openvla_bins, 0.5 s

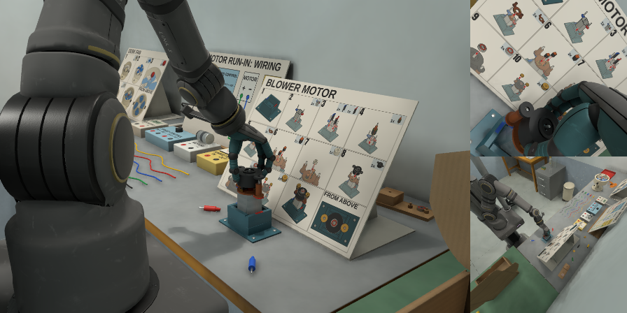R 28 33 870, 1 95 31, 85 -17 50, 42, tips 13 10 104, 18 65 105, 3 65 105. Base. Camera 411, -1 -95 -30

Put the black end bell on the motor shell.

128 137 131 128 128 128 86 129 128 128 128 128 128 128 128 128 128 128 128
